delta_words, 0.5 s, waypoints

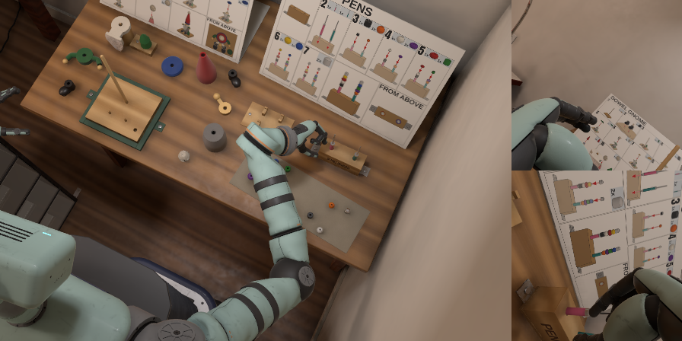R 139 1270 444, 54 80 -27, 56 -11 82, 13, tips 13 21 104, 13 57 105, 5 36 61. L -519 1158 489, 94 1 34, 34 9 -94, 81, tips 13 10 103, 18 -89 104, 3 -89 105. Base. Camera 1368, -1 96 29, 100 1 0

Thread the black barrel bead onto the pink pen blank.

R left 13 down 16 near 70 tipaway 24 cw 21 tipleft 10 open 1t500500500i499500500m500501501 L right 0 B500500500
